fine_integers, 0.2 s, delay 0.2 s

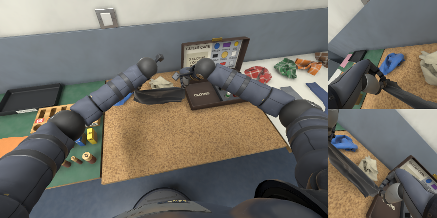R 616 -180 162, 3 0 -100, 99 17 3, 0, tips 16 41 122, 16 55 124, 7 45 63, -10 43 56, -22 42 51. L 629 55 164, 3 0 -100, -69 -72 -2, 0, tips 15 -40 123, 17 -53 125, 7 -45 63, -10 -43 56, -22 -42 51. Base. Head -8 55. Camera 122 -10 690, 57 -8 -82, -14 -99 0
61635,-17994,16242,20101,23844,316,0,1555,4116,12218,1646,5515,12363,674,4477,6264,-1003,4321,5583,-2176,4151,5107,62897,5496,16415,-29078,11635,-523,0,1481,-3993,12327,1718,-5317,12452,669,-4498,6289,-993,-4275,5572,-2179,-4160,5104,0,0,0,-1403,9579

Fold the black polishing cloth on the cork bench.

61069,-17945,12654,19627,23298,1091,0,1945,6749,10880,2137,2966,11029,669,4484,6263,-1016,4349,5558,-2112,4071,5135,62280,5657,12864,-28639,11887,-1803,0,1898,-6995,10812,2200,-2464,10843,666,-4503,6285,-1003,-4297,5535,-2143,-4159,5110,-4,0,3,-1430,9574
